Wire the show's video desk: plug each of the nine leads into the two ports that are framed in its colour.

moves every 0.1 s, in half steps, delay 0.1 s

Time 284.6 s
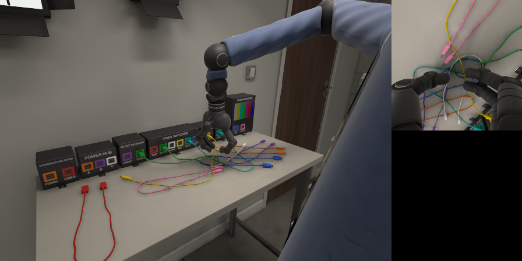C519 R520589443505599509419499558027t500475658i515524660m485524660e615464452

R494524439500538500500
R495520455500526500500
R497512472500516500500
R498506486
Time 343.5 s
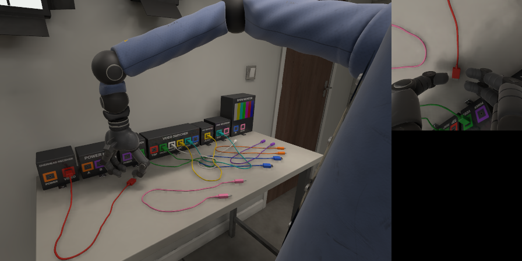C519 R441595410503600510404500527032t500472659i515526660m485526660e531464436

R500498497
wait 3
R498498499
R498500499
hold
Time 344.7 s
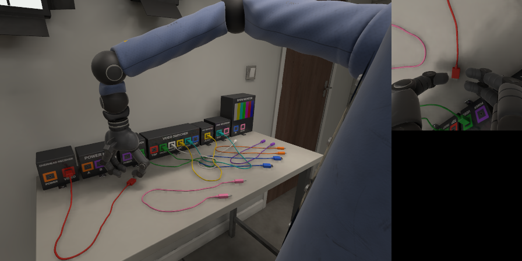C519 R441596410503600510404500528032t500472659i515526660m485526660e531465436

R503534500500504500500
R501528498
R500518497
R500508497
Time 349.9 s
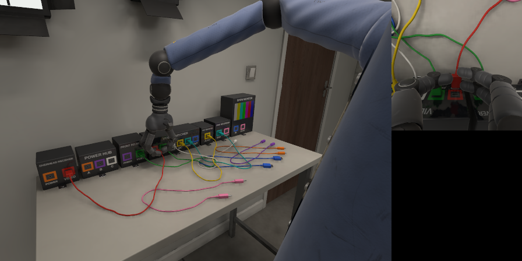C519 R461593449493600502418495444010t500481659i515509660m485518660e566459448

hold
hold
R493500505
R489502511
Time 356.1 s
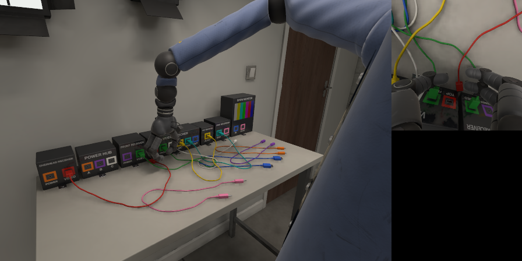C519 R467594445492599506436500423031t500473658i515526660m485526660e569455447

R503510492489528511500t500504500i500495500
R503516492487532513500t500504500i500495500m500495500
R502530494491524511500t500503500i500495500m500495500
R499544494497514508500t500503500i500497500e512542514
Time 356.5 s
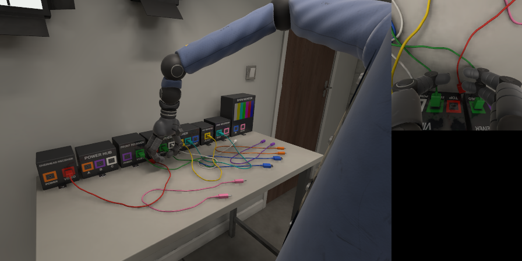C519 R467597444486599502423490437022t500477658i515521660m485521660e576462451

R498540496t500503500m500498500
R497528498t500500499i500499500
R500512497t500502499i500496499m500497499
Rt500503501i500495500m500495500
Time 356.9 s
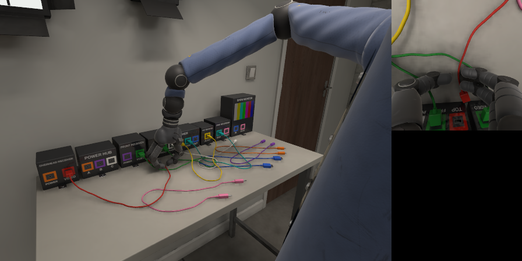C519 R467605443483599501419487442015t500480657i515518660m485518660e577468453

Ri500495500
Rt500503502i500496500m500496500
Ri500496500m500495500
Rt500503501i500496500
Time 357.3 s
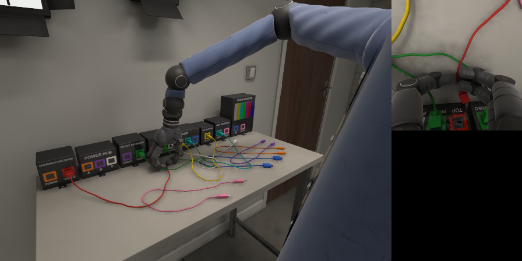C519 R467605443483598501419487442006t500484657i515513660m485513660e577468453

Ri500496500m500495500
Rt500503501i500496500m500495500
Rt500503501i500496501m500495500
Rt500503501i500496501m500495500
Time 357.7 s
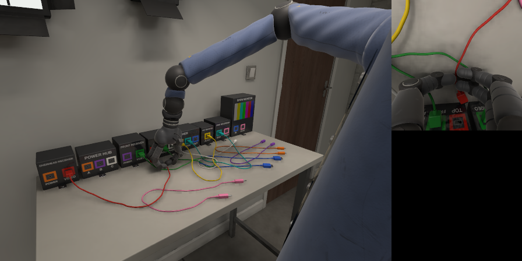C519 R467605443483598501419487442000t500487657i515509659m485508660e577468453

Rt500504501i500496501
R501504498t500501500i500495500
Rt500502499i500499499m500497498
Rt500504497i500497498m500495496
Rt500506497i500496498m500493496
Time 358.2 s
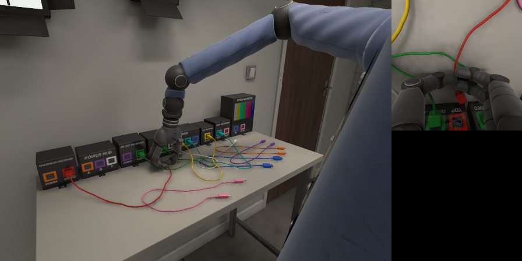C519 R467605443483598501419487442000t500489658i515506660m485505661e577468453

hold
hold
hold
R500484497502500497500
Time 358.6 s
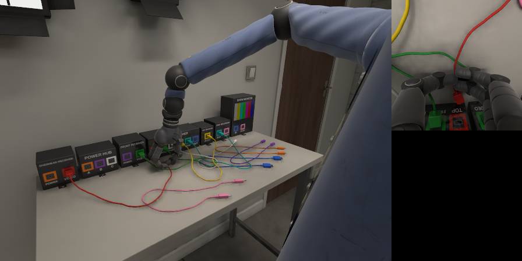C519 R467605443483598501419487442000t500490658i515506659m485504660e577468453

R500466497505500494500
R499450494506500492500
R501446488506500492500m500495497e480458484
R509454469506502492500t500503499i500498499m500497498e480460484
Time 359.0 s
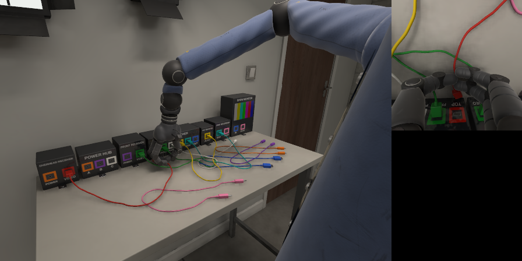C519 R467600443486599504419491442000t500490658i515506660m485504661e575464451

R515466448503502492500t500502499e484470488
R519482434502500494500e486484492
R524492427504500495500e489490494
R526498424504500495500e487494495
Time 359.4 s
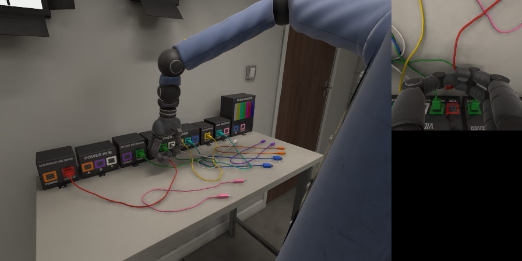C519 R470592434491599507418496443000t500490658i515506660m485504661e572456448

R525500423501500496500e484494495
R521504430501500496500
R519514434
R515522446
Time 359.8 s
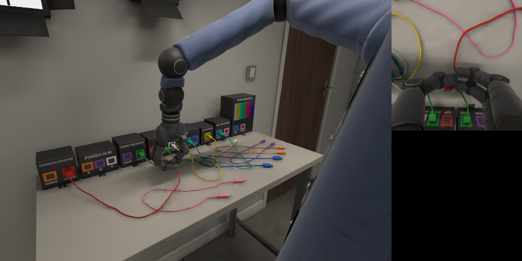C519 R476593419493599509418500443000t500490658i515506660m485504661e569454447

R509528456
R507532462
R507532462e477520500
R506526467
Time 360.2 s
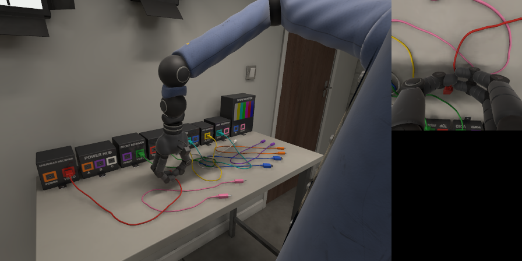C519 R478599410494599509418500443000t500490658i515506660m485504661e565458447

R505522474
R505512484t500500499i500501500m500501499
Rt500495500i500507500m500508499
R500498497t500492501i500510501m500512500
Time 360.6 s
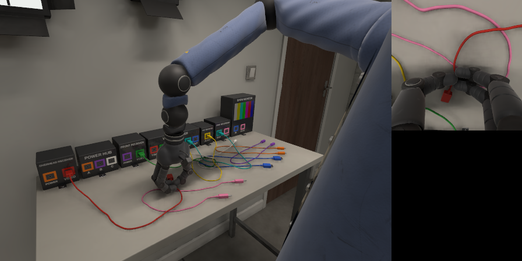C519 R479604405494599509418500443000t500490658i515506659m485504660e561460447

Rt500493501i500510501
Ri500508501m500506500
Ri500507501m500503500
hold
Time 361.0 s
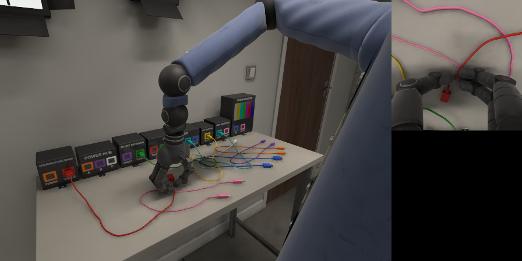C519 R479604404494599509418500443010t500482659i515515659m485515660e561460447

R500496497t500498500i500506502m500503500
R500482497
R500466500
R496454515501490498500i500499500
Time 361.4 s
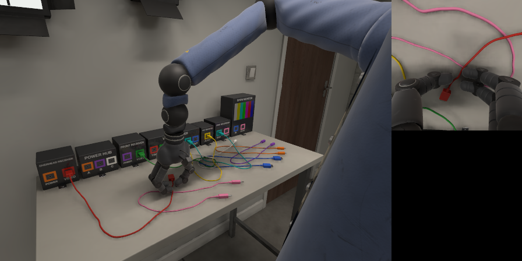C519 R479603404494599509418500442016t500481659i515521661m485518660e562460447

R492454529501480498500t500496500i500501499m500504500
R491468541500472500500t500493500i500504499m500507500e533480500
R492486542500470500500
R493496535500476500500t500496500
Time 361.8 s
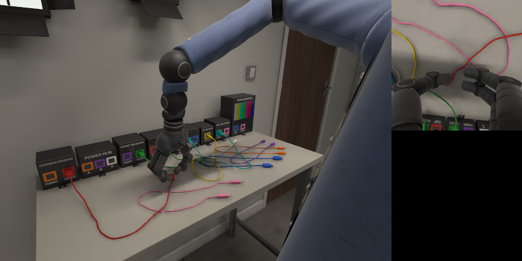C519 R478595410493599508426500433023t500477659i515523660m485522660e567454446

R494498523500484500500
R496498512
R499496502
hold
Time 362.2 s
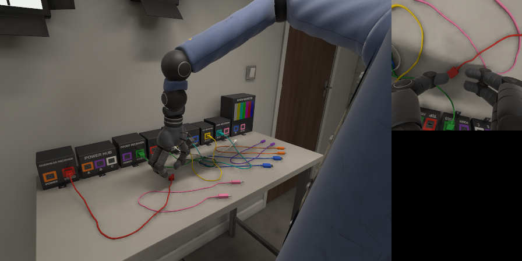C519 R477595416492599507435500424030t500473659i515525660m485525660e570454447

hold
hold
R500498497500498500500
R500488497
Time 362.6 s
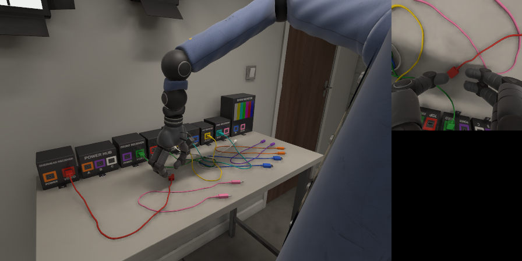C519 R477594416492599507435500424030t500473659i515526660m485525660e570454447

R500470497
R500456497501510498500t500499500
R498454499501528498500e500476490
R497466500500544500500e498484493
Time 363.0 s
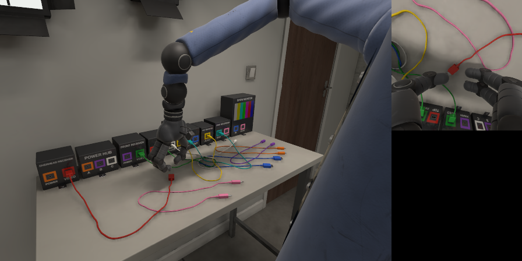C519 R477588416493599507432500427030t500473659i515526660m485525660e571451446

R497482500500554500500e494498498
R499498502500558500500e486512502
R499508502500556500500
R499518502500550500500
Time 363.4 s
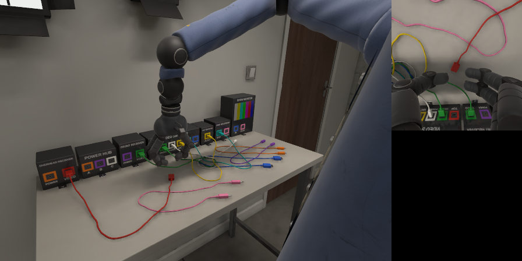C519 R477586417496599509409500459031t500472659i515526660m485525660e570449445

R499530502500544500500
R499536502502532501500e482528506
R500534500502520501500
R500524497500510500500
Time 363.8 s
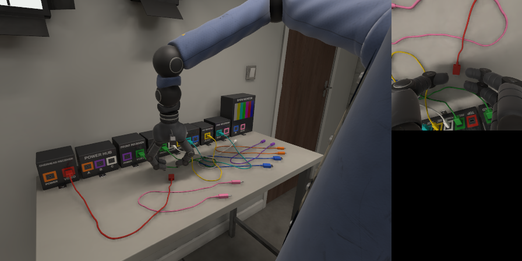C519 R477592418498599511401500486031t500472659i515526660m485525660e566455446

R500510497
hold
hold
hold
hold
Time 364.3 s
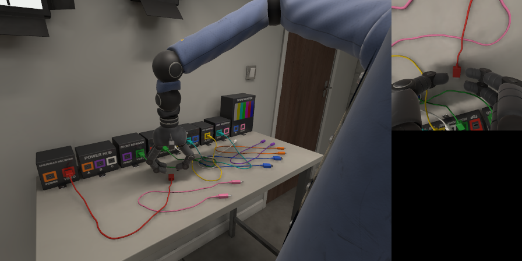C519 R477595418499599510401500489031t500472659i515526660m485525660e565457447

R498496496
hold
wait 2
R500516497
R501534498
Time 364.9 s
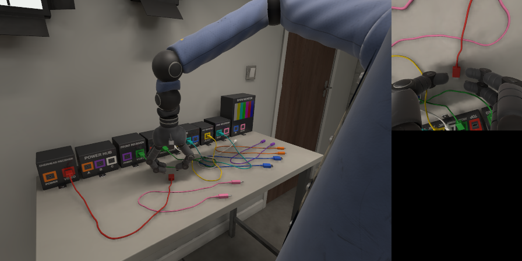C519 R477595418499599510401500489031t500472659i515526660m485525660e565457447

R501544498
R501540498
R500530497e488522503
R500520497
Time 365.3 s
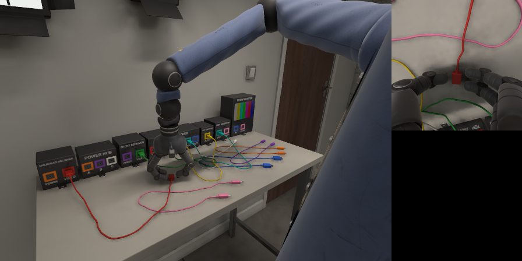C519 R477603418499599510401500489031t500472659i515526660m485526660e563463448

R500508497
Ri500502502
Rt500505501i500497502m500495500
hold
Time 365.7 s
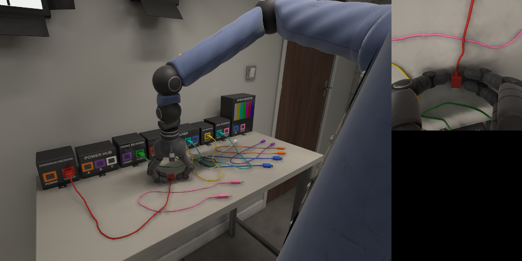C519 R477605418499599510401500489030t500473658i515525658m485526660e562464448

R500504497503500500500m500495500
Rt500503501i500497502m500495500
Ri500497502m500495500
R502504497t500502500i500497502m500495500
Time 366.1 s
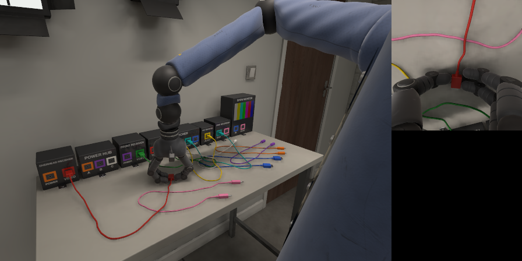C519 R477605418499599511401500489020t500478658i515521658m485520660e562464448

Rt500497501i500497502m500501500
Ri500497502
Rt500497501i500497502
Ri500497502
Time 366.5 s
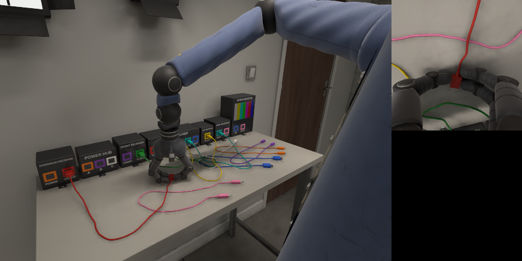C519 R477605418499599511401500489017t500478658i515516658m485519661e562464448

Ri500497502
Ri500497502
Ri500497502
Ri500500502
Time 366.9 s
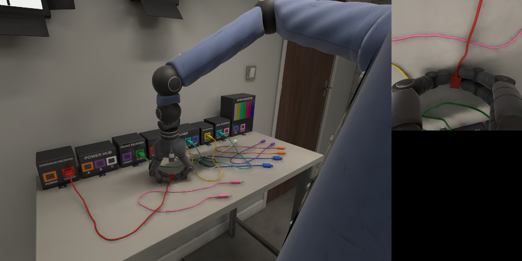C519 R476605418499599511401500489016t500477658i515512658m485519660e562464448

Rt500506498i500499500m500495498
Rt500511496i500495498m500491496
Rt500515493i500491496m500488494
Rm500488494
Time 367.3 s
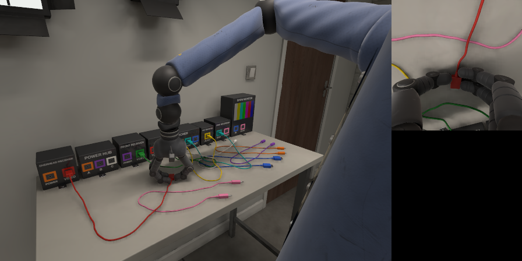C519 R477605418499599511401500489012t500480657i515511658m485518660e562464448

Rt500513493i500490496
hold
hold
R501490498
R501478498
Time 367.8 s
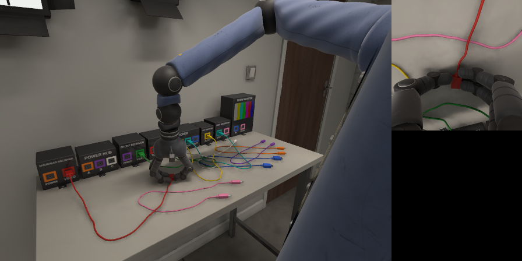C519 R477605418499599511401500489011t500481657i515511658m485518660e562464448

R500460497t500512494i500491496m500488495
R501448496t500510496i500493498m500491497
R500450497e509472492
R500462497m500490496e508476493
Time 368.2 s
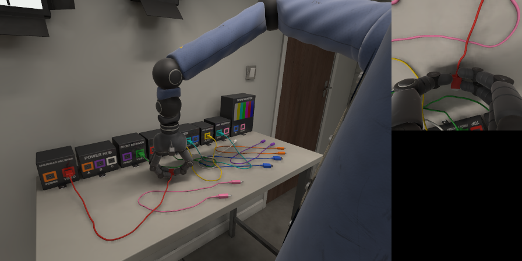C519 R477598418499599511401500489011t500481658i515511659m485518660e564460447

R500480497i500492496
R500490497
hold
hold
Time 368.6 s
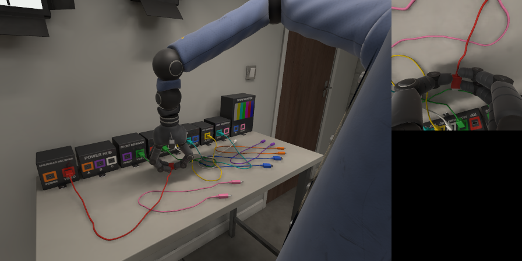C519 R477593418499599511401500489011t500481658i515511660m485518661e565456446

R493484512500496500500
R484470530498488499500
R474460556497474498500
R466462575496458499500e517486498
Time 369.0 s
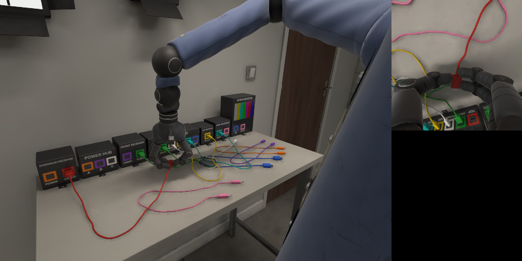C519 R475591421499599510401500485011t500481658i515511660m485518661e566454446

R463478586494446498500t500512494i500491496m500489495e507490498
R463498583494444498500t500513493i500490495m500488494e491502498
R463520573497454498500t500514492i500489494m500486493
R465532561498468499500t500515492
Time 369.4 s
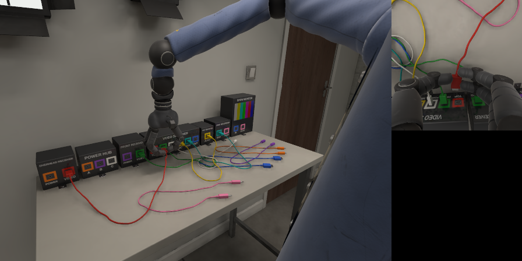C519 R468587438498600505412500452011t500481658i515511660m485518661e567452445

R472530542500484500500i500489494
R483524525500494500500
R493512509
Rt500512494i500491496m500488495
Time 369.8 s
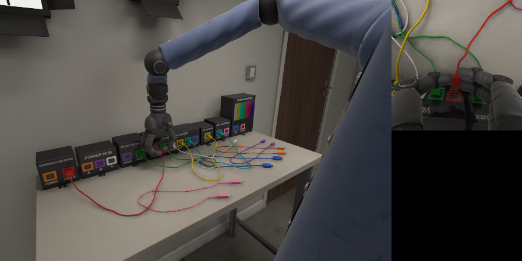C519 R462593448498600502421500439011t500481659i515511660m485518661e562457446

Rt500511494i500492496m500489495
hold
R498498499
R495500503503500500500
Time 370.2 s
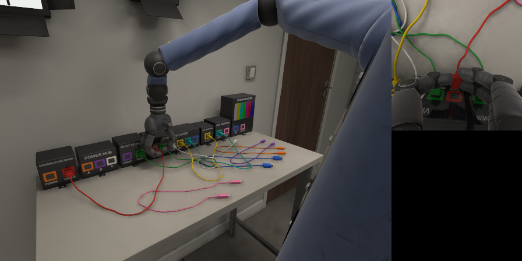C519 R462594449498600503421500439011t500481659i515511660m485518661e562457446

R490500510
R487500513502502501500
R489500514
R490500513e488506499
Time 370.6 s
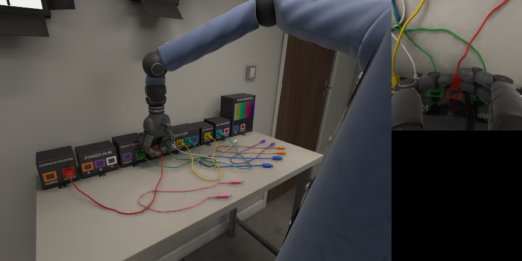C519 R460594451498600504421501439011t500481659i515511660m485518661e560458446

R491502508
R492500507
Rt500512494i500491496
R496500505t500513493i500490495m500487494
